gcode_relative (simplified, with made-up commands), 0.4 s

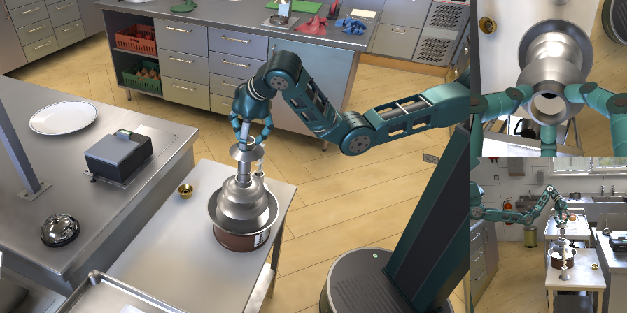R 629 -173 355, 5 -7 -100, -42 90 -9, 39, tips 0 -27 152, 24 14 152, -25 14 152. Base. Camera 915 497 881, -28 -73 -62, -94 34 2

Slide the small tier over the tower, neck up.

G91 G1 X0.0 Y0.0 Z0.0 A0.0 B0.0 C0.0 S24.2
M100 (base) -4.4 0.0 0.0
